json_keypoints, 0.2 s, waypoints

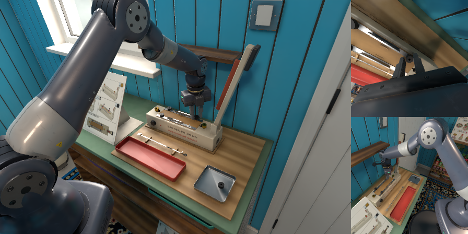R 517 -364 105, 4 -2 -100, 31 -95 3, 24. Base. Camera -168 -311 600, 81 4 -59, 1 -100 -6
{"arm": {"points": [512.2, -360.6, 224.9, 509.8, -342.6, 104.3, 523.3, -384.6, 105.8]}, "base": [0.0, 0.0, 0.000]}

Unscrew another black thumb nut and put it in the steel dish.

{"arm": {"points": [511.7, -360.6, 224.3, 520.3, -341.7, 104.0, 512.9, -385.1, 104.8]}}
